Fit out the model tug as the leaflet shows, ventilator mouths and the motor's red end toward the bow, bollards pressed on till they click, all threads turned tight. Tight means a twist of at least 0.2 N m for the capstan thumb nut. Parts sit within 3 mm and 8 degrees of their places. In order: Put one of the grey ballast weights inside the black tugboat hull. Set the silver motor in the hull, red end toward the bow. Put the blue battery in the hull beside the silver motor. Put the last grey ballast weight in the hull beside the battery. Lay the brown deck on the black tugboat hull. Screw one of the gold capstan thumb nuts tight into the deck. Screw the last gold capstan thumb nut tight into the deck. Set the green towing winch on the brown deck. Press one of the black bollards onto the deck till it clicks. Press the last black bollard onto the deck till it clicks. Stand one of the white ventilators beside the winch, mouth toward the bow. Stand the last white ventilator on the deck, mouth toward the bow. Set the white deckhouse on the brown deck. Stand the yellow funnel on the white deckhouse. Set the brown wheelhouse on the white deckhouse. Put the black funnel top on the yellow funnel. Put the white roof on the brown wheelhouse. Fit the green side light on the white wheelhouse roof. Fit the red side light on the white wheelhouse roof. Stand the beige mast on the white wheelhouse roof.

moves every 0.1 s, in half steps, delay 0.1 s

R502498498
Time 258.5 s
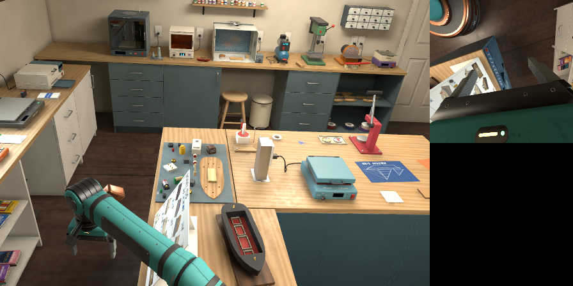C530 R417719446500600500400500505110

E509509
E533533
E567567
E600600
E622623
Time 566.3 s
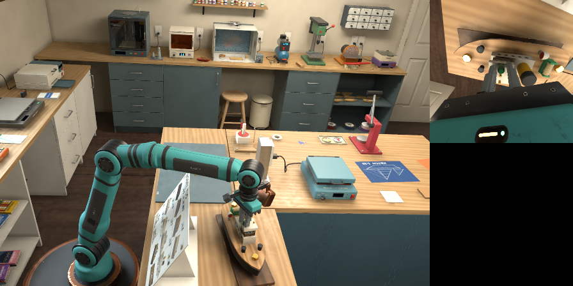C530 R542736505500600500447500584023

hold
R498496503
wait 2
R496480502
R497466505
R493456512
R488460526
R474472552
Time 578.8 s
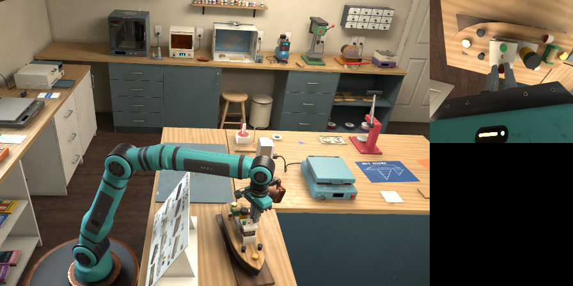C530 R552734507500600500446500584013

R496510502
R498510503
R499508502
hold
hold
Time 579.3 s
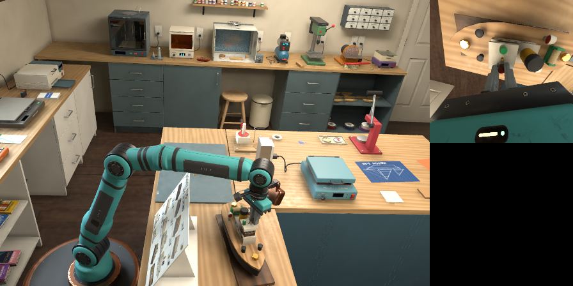C530 R552736507500600500446500584013

R499498502500500500510
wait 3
R496496502
hold
hold
R497480501
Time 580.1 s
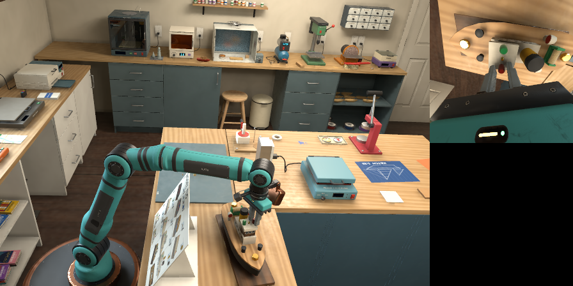C530 R552736507500600500446500584023

R498464503
R492454512
R488456526
R473468554
R461478584
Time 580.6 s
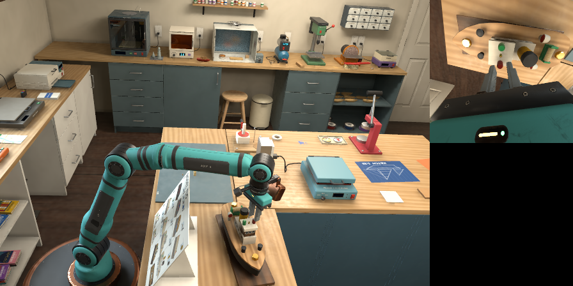C530 R551730509500600500446500584023

R446490615
R438498631
R433504642
R431508646500500500503
R431512646
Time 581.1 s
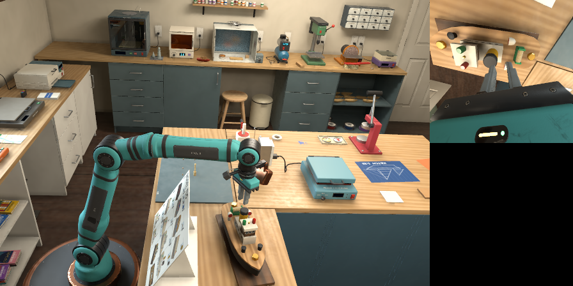C530 R539729534500600500446500584023

R431516646
R430518643
R432520644
R432520641
R433522642503500499503
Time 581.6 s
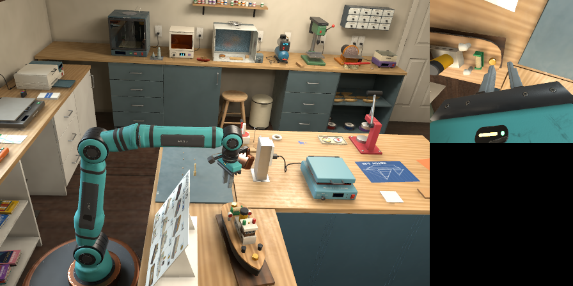C530 R525733565500600499446501584026

R433524642
R433526642
R433528642
R433528642
R431532641
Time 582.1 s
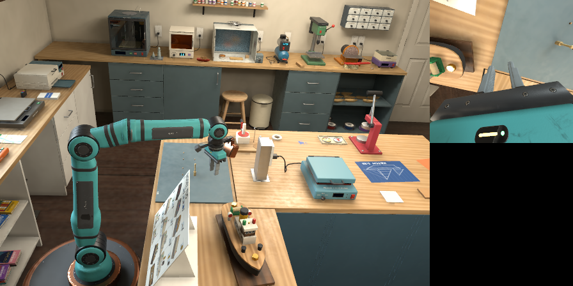C530 R512738593500600500446501584029

R431534641
R432538640
R436540637
R442542624
R450544608
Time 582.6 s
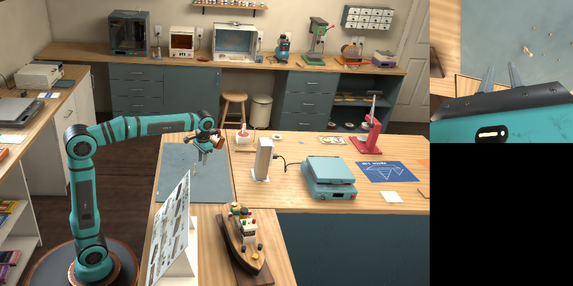C530 R498746623501600500446501584029

R463542576
R478536545
R488522519
hold
R497500501
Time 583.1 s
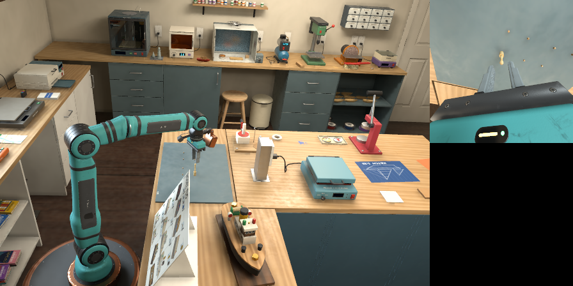C530 R491755638500600500446500584029

R498498499500500500500
hold
hold
R498516499
R498534499
R498558499
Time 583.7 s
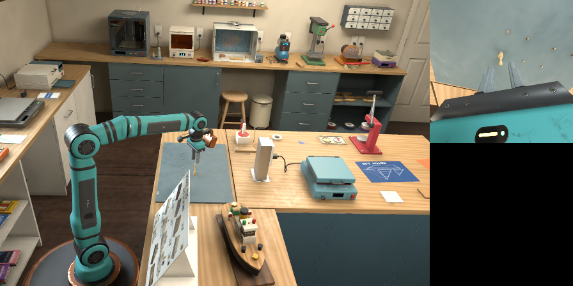C530 R491756639500600500446500584029

R499568497
R499574497
R499574497
R498562499
R498546499
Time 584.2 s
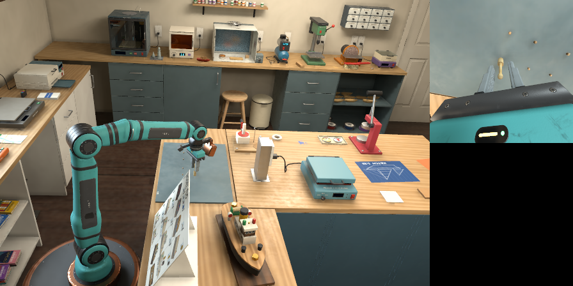C530 R491770639500600500446500584029

R497524498
hold
hold
R498498499500500500480
hold
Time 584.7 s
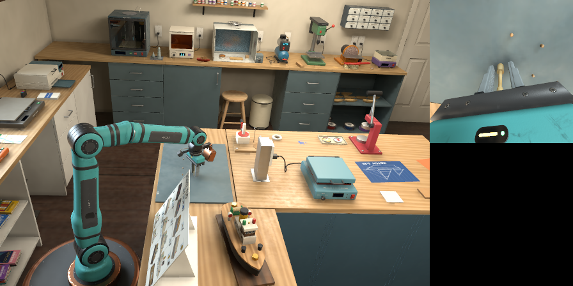C530 R491776639500600500446500584029

hold
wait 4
R499498497
R499498494
hold
hold
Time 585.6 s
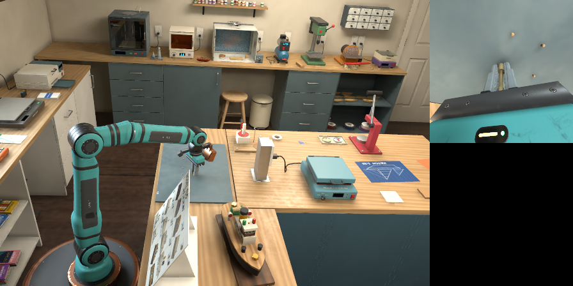C530 R491776639500600500446500584013

hold
R499486497
R500470496
R507448478
R515432458
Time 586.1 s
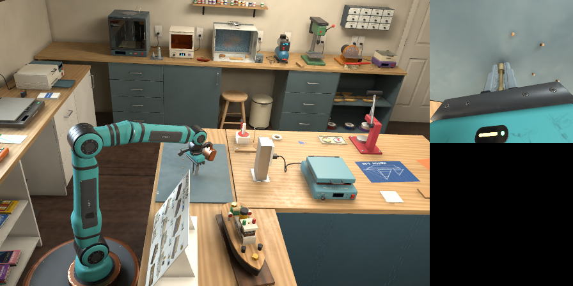C530 R491774638500600500446500584013

R528424426500502500500
R540420400500506500500
R548422379500508500500
R552426370500510500500
R554432364498510499500
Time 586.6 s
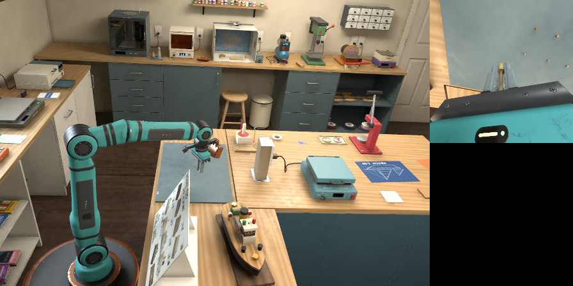C530 R500757617500600501450499586013

R554436363498512499500
R555440361498512499500
R555442359498512499500
R559446359498512499500
R556448358498514499500
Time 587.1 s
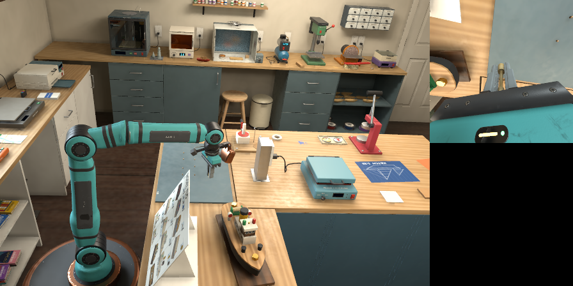C530 R512744588500600501457499590013

R558450359498514499500
R557452357498514499500
R558454357497514501500
R559456356497514501500
R560458356498514499500
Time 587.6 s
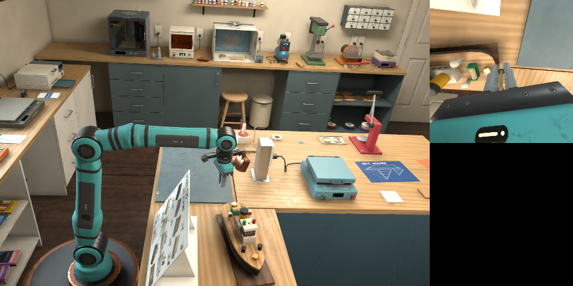C530 R525734558500600501467499594013

R559462355498512499500
R558464355498512499500
R559470355498512499500
R560476355498510499500
R559482358498508499500
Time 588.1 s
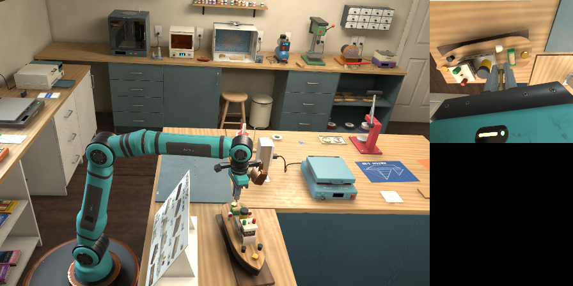C530 R536728531500600501475499597013

R553494371498506500500
R545508391
R529520427
R515526460
R505520485
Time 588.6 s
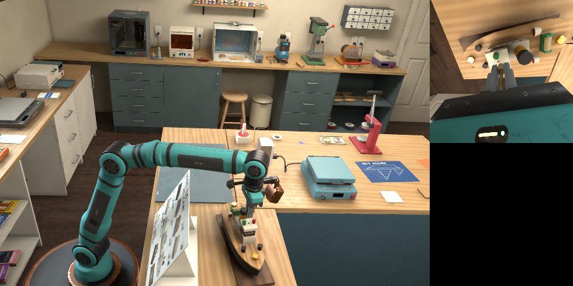C530 R547729506500600500478500598013

hold
hold
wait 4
R497496503
R497496505
hold
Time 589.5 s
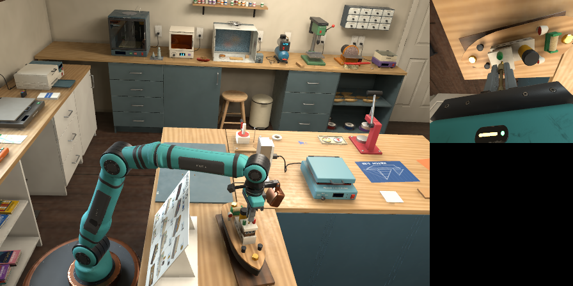C530 R547731506500600500478500598013

hold
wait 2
R498502502
R497506503
R497510503
R497512503
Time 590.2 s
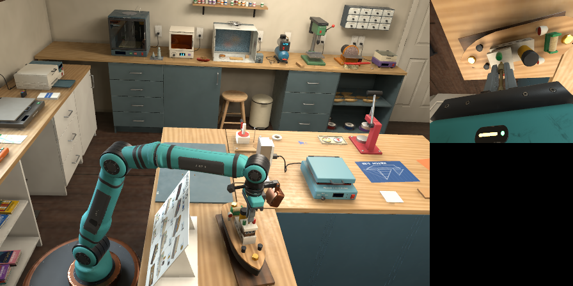C530 R547732506500600500478500598013

R498512502
R498512502
R498512502
R498512502
R500508502
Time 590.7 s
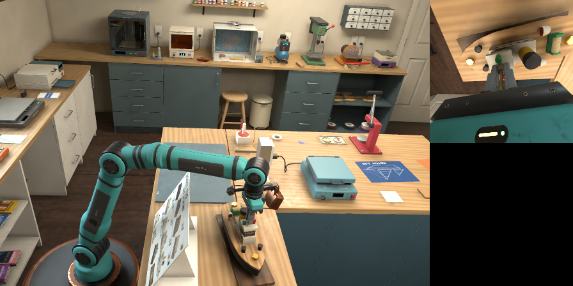C530 R547735506500600500478500598013

R500504502
hold
hold
R500498502498500500510
hold
hold
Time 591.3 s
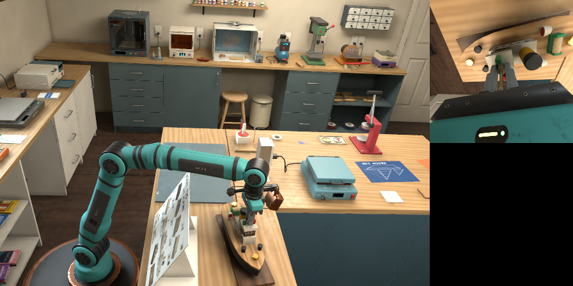C530 R547736506500600499478501598023

hold
hold
hold
R498480502
R498462502500500500513
R498432502
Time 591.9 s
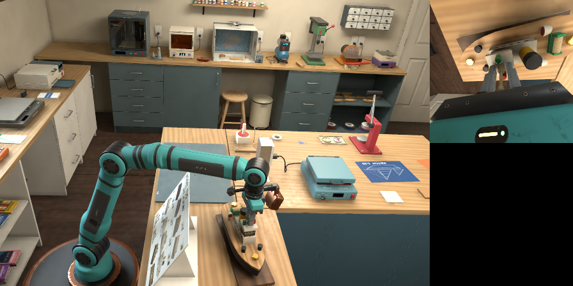C530 R547733506500600499478501598035

R497412503500500500528
R498400502
R498400502500500500513
R498418502
R498440502
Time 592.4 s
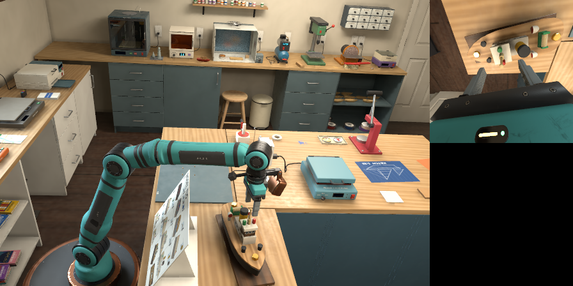C530 R547716506500600499478501598070

R497466503
hold
hold
hold
hold
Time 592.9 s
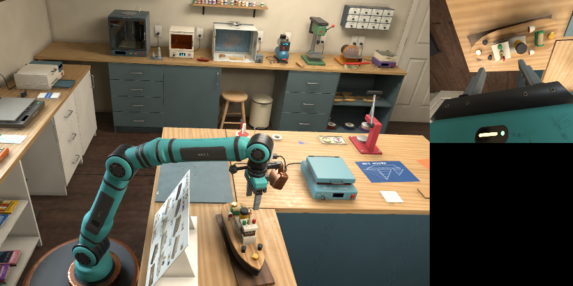C530 R547711506500600499478501598070

hold
hold
hold
hold
hold
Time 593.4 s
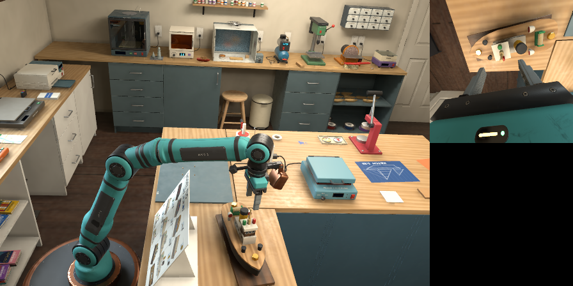C530 R547711506500600499478501598070

done
